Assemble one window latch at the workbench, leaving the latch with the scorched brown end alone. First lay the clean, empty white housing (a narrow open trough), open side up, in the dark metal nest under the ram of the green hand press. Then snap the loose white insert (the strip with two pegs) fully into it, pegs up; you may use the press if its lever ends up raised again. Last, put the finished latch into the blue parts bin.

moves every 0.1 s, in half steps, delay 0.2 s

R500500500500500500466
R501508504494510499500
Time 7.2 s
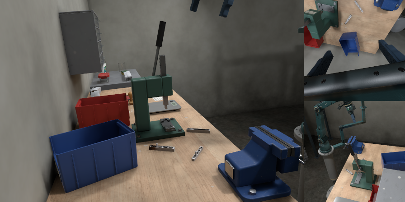C516 R540490429467594505549522416110

R502520512484526497500
R504540523468548495500
R507556532457570493500
R508566536449586491500
R507570540449594491500
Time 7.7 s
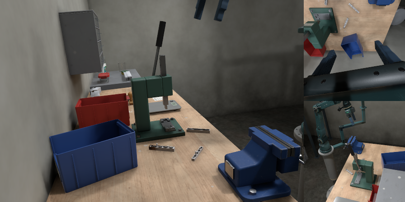C516 R541495432470595498529507405082

R507572540449596491500
R507572540451596492500
R507574540451598492500
R507576542452598494500
R507578542452598494500
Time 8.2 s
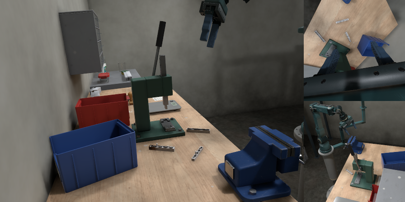C516 R543513441467592480451466420076

R507578542454598494500
R509580544453600492500
R508584546455600492500
R508588546456600495500
R508592546456600495500
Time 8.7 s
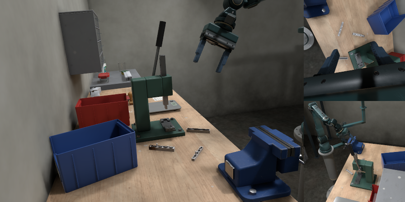C516 R544533452453585477412452502076

R508596548458600497500
R508598550458600497500
R509608552460602497500
R509612554462600498500
R507618554465598500500
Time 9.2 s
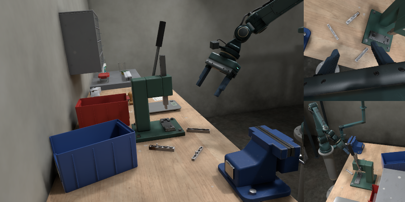C516 R546557464442581492450472582076

R507620554469594503500
R506608548475580504500
R504584535483558503500
R503550521491536503500
R501522508
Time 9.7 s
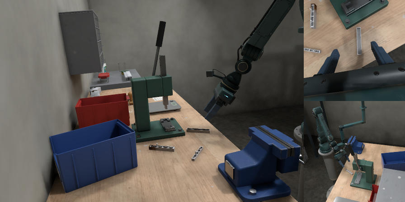C516 R548585476443581515522497597076

hold
hold
R498502500
R489520504
R478542508
R476554508
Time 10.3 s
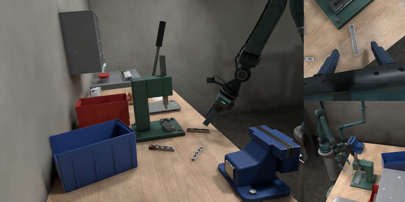C516 R549590478444581519533500595076

R479550507
R487532504
hold
hold
hold
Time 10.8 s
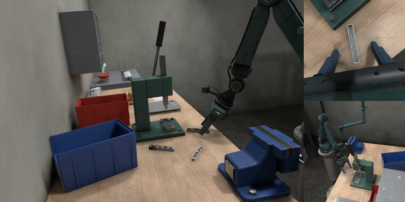C516 R544600480445581519533500595076

R502500500500500500460
R500500500500500500460
R500500500500500500460
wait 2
R500500500500500500460
R500500500500500500472
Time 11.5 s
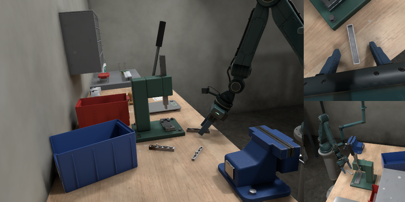C516 R544600480444581519533500595048

hold
hold
hold
hold
hold
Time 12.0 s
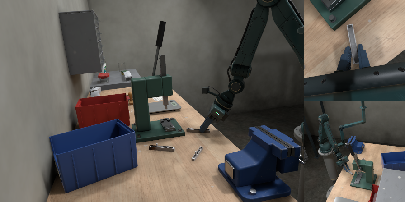C516 R544600480444581519533500595014

R502490500500504500500
R504468503498510500495
R505464507496526501500
R504482515493546503500
R499502516493562505500
R475490518495568507500
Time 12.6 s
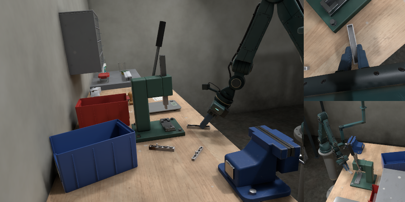C516 R544596481446581523540501592014

R450468520496570511500
R425454522498574514500
R411454523499578516500
R409460523502572514500
R424472520504558513500
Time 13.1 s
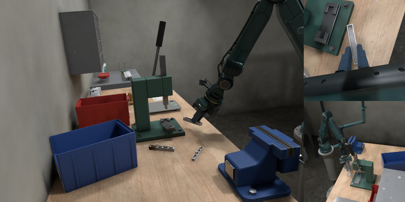C516 R536591485460579546582509556014

R449484514503538509500
R477494506501518504500
hold
hold
hold
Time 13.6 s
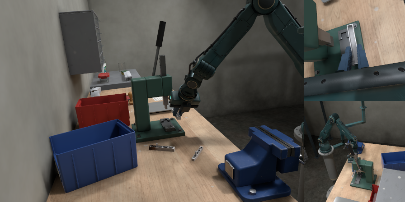C516 R520584489476576561597517517014

R477512502
R455524504
R447532503
R455528503
R473522502
R490516500
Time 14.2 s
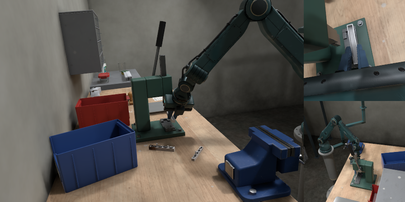C516 R514588490477576561597517517014

R499510496498500500500
R501506492496502499500
R501504494492500499500
R500502498488500498500
R502504500491500492500
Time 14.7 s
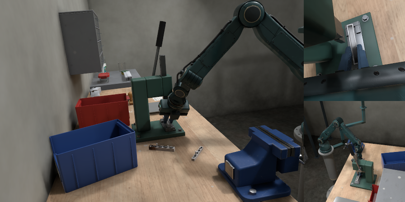C516 R510592490477577560597517516014

R504504501496500487500
R502506500501500480500
R498506502504500476500
R496506501503500480500
R498504502502500488500
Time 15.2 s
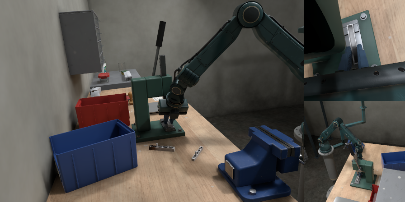C516 R511593490483581556598510515014

R498500500
hold
hold
hold
R500500500500500500540
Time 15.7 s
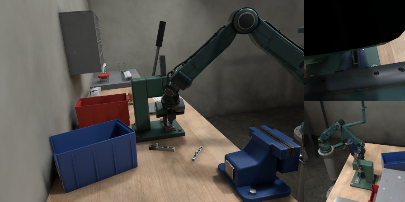C516 R510594490491581558599500515014

R500500500500500500540
R500500500500500500540
R500500500500500500540
R500500500500500500540
R500500500500500500532
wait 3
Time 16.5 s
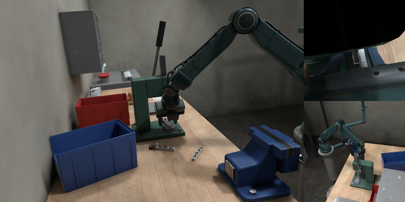C516 R510594490491581558599500515058

hold
R500494500
R500484500
R506474491500490500500
R513472470496470499500
R523480449492446497500
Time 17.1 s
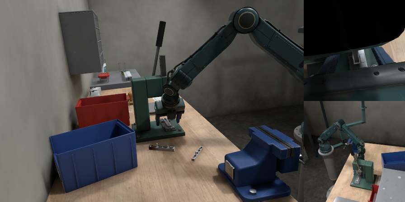C516 R510592490491581558599500516076

R531494434489426494500
R536502429489414494500
R536504431491410494500
R533504435493408495500
R529502438495408495500
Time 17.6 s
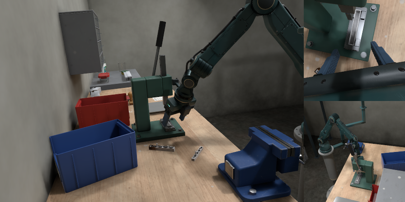C516 R516589478469585543581499559076

R526498444496406497500
R525496447498406500500
R525496449497408504500
R525496447497408508500
R525498445496408511500
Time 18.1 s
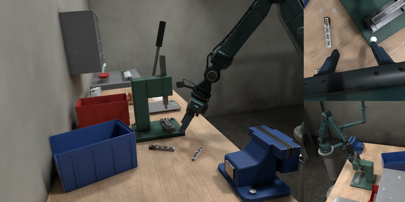C516 R524589461451587503507501600076

R528502442493410515500
R528504440489412518500
R528504442484416520500
R523502447485428518500
R520502457485444514500
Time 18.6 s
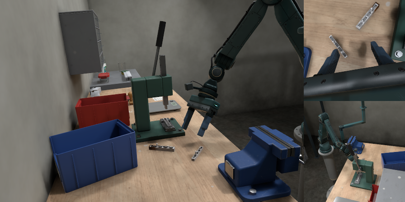C516 R530588449453581465441501581076

R513502472490466509500
R506502489495484505500
hold
hold
hold
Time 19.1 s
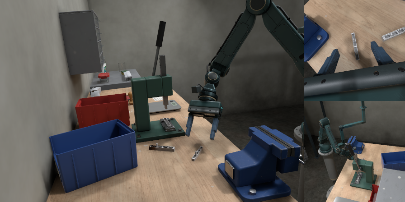C516 R534589440465572440413500550076

R494522489
R488542478
R486554473
R489548480
R494530489
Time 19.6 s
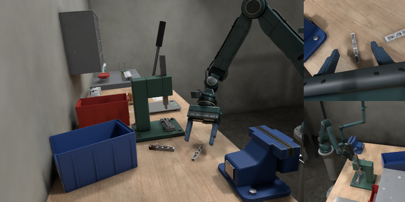C516 R532594437465572440413500550076

hold
R500500500
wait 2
R500500500498500500460
R500500500498500500460
R500500500500500500460
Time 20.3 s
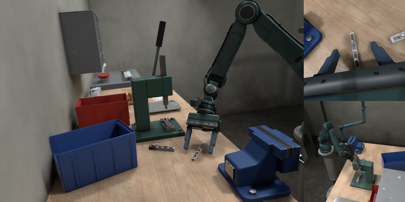C516 R531599435465572440413500550076

R500500500
R500500500500500500460
R500500500500500500461
hold
hold
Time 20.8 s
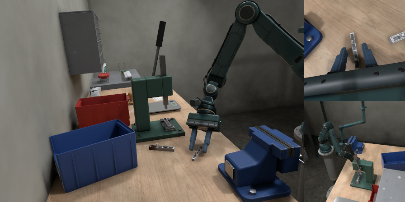C516 R531599435465571439413500550036

hold
hold
hold
hold
hold
hold
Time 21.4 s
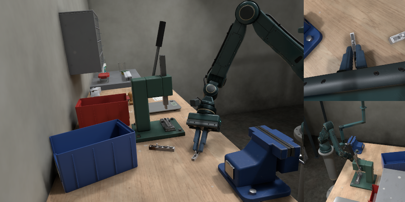C516 R531599435465572440413500550009

R499490504500506498500
R499472508500514498500
R499462518503532494500
R497464530506554491500
R496476538504572487500
R497490542504580487500
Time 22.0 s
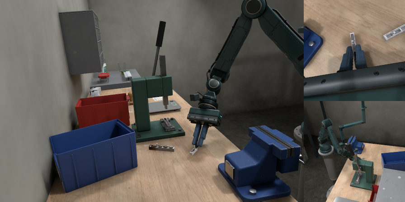C516 R531594438458573446422501562009

R497496544502582486500
R494498548500584488500
R492494549498582489500
R492490549497584491500
R489484551497584495500
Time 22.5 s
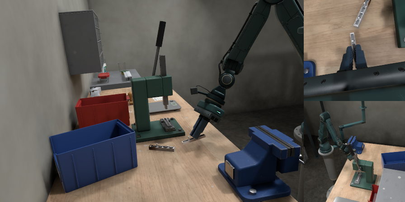C516 R530592448442580483479506598009

R486478557496586499500
R483474564495588503500
R481476574498588510500
R480480582501586516500
R481484590505584519500
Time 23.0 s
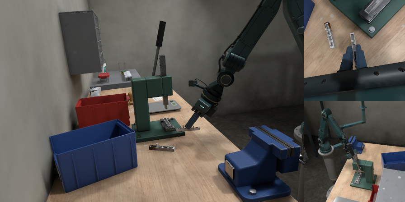C516 R527587462445581522549510586009

R480488594507582521500
R480492596510578522500
R481494588513570520500
R486496571511556516500
R492498547508538512500
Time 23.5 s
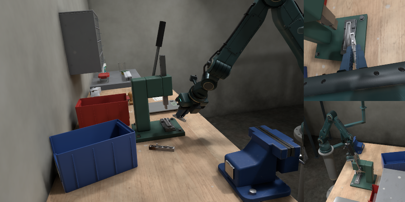C516 R522584485461570559591520537009

R496498524505518505500
hold
R500500500
hold
R498502500
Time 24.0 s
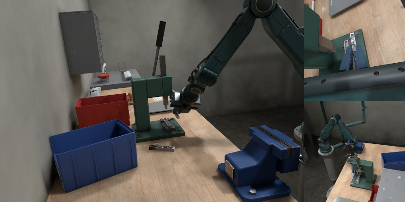C516 R520583493471565571596524516009

R482508501
R459518501
R449524500
R453524500
R470520499502498500500
R488516500
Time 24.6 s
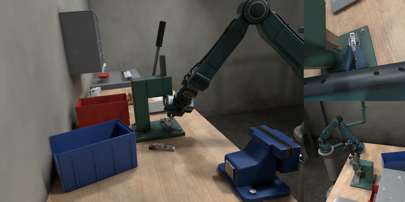C516 R513586493472565571596524516009

R498510498498500500500
R501506494496500499500
R501504496492500499500
R500504498488500498500
R502504502491500494500
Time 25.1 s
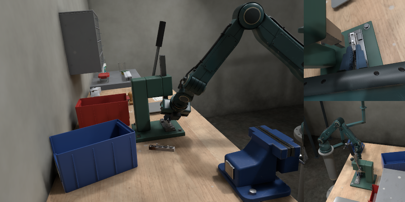C516 R510590492471566570596524517009

R502502502495500491500
R502502502501500480500
R498502502505500470500
R496504499505500468500
R496504499504500474500
